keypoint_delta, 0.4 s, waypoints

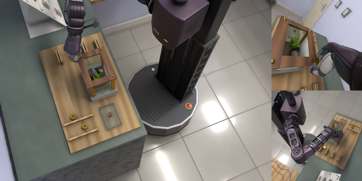R -216 1039 631, 0 100 1, -23 1 -97, 10, tips 14 21 92, 15 52 93, 5 37 56, -8 34 50, -18 33 45. Base. Camera 2066, 2 91 42, 100 -2 0

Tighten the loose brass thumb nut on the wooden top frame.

R501501500499501487498500509t502520489i505479485m500501497r500500499l500501498 B500500500
